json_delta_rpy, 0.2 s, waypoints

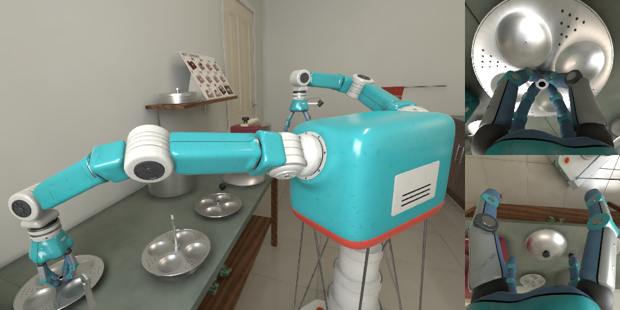R 409 -91 265, 0 0 -100, 0 100 0, 126, tips 0 -73 123, 72 0 123, 0 72 123, -72 0 123. L 224 829 28, 0 0 -100, 90 -44 0, 11, tips 0 11 122, 12 0 122, 0 -13 122, -12 0 122. Base. Camera -391 632 467, 86 -41 -29, -45 -89 -5

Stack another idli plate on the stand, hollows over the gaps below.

{"right": {"position": {"x": 0.1, "y": -0.2, "z": 0.3}, "rotation": {"roll": 0.0, "pitch": -0.1, "yaw": 0.0}}, "left": {"position": {"x": 0.7, "y": -0.2, "z": 0.9}, "rotation": {"roll": 0.0, "pitch": -0.1, "yaw": 0.0}, "grip": 0.00, "thumb": {"thumb_x": 0.0, "thumb_y": -17.8, "thumb_z": -11.9}, "index": {"index_x": -27.8, "index_y": 0.0, "index_z": -20.9}, "middle": {"middle_x": 0.0, "middle_y": 26.9, "middle_z": -20.0}, "ring": {"ring_x": 26.9, "ring_y": 0.0, "ring_z": -19.9}}}
